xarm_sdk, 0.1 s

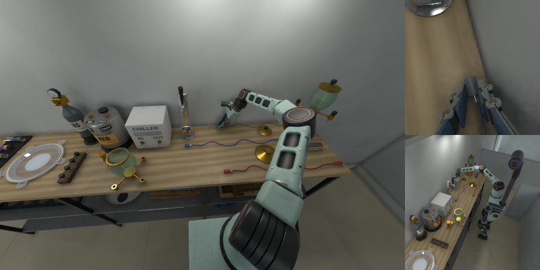R 690 -54 30, 16 42 -89, 98 0 17, 19. Base. Head -5 47. Camera 0 128 685, 68 -6 -73, -9 -100 0
arm.set_servo_cartesian([690.1, -54.4, 30.3, 169.0, -24.5, 94.3])
arm.set_gripper_position(117)
base.move(0.0, 0.0, 0.0)
head.move(-4.9, 47.0)

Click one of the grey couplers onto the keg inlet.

arm.set_servo_cartesian([690.3, -52.4, 64.3, 168.5, -24.5, 94.5])
arm.set_gripper_position(1)
base.move(0.0, -0.1, 0.0)
